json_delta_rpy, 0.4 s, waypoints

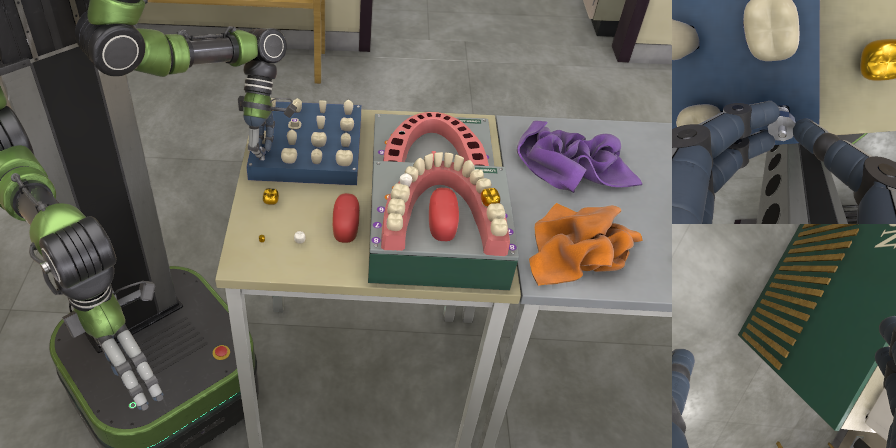R 618 -221 212, 53 0 -85, 85 0 53, 126, tips 0 -75 146, 12 74 147, -12 74 147. L 135 322 62, 0 0 -100, 62 -79 0, 11, tips 0 15 145, 12 -12 146, -12 -13 146. Base. Camera 1276 -369 1153, -55 44 -71, 62 79 1

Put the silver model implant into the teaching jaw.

{"right": {"position": {"x": -0.1, "y": -0.3, "z": -0.4}}, "left": {"position": {"x": 20.9, "y": 48.0, "z": 59.6}, "rotation": {"roll": -0.1, "pitch": 0.0, "yaw": 18.4}, "grip": 0.00, "thumb": {"thumb_x": 0.0, "thumb_y": -10.0, "thumb_z": -3.7}, "index": {"index_x": 0.0, "index_y": 8.3, "index_z": -3.0}, "middle": {"middle_x": 0.0, "middle_y": 8.7, "middle_z": -3.0}}, "base": {"forward": 0.0, "left": 0.1, "turn_left": 0.0}}
